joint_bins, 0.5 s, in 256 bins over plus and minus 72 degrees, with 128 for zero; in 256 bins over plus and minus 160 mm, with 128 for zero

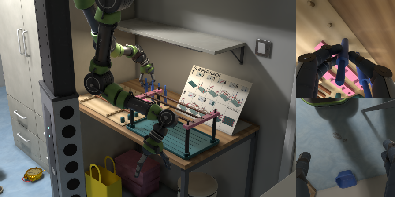R joints 53 -20 97 -31 -102 -52, 153 -407 80, 0 0 -100, 100 0 0, 126, tips 0 -75 146, 12 74 147, -12 74 147. L joints 33 23 51 41 -60 101, 561 453 92, -1 0 -100, 86 -50 -1, 8, tips 0 12 145, 12 -14 147, -12 -14 146. Torso joints 839. Base. Camera -502 -1652 1007, 42 82 -39, 89 -45 0

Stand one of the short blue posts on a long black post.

128 128 128 128 128 128 255 128 128 128 128 128 128 128 128 128 130 112 167 122 110 143 0 128 129 128 128 129 128 128 128 128 128 128 128 128
